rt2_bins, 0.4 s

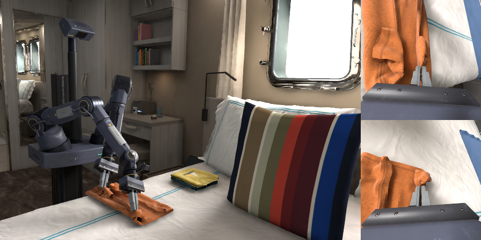R 716 -75 29, 65 -30 -70, 13 -86 49, 3. L 445 -69 34, 45 -47 -76, -9 -87 49, 4. Base. Camera 1556 -658 548, -71 69 -15, 70 72 3

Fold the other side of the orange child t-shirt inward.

0 128 129 126 121 127 127 254 128 129 125 122 129 128 254 128 128 128
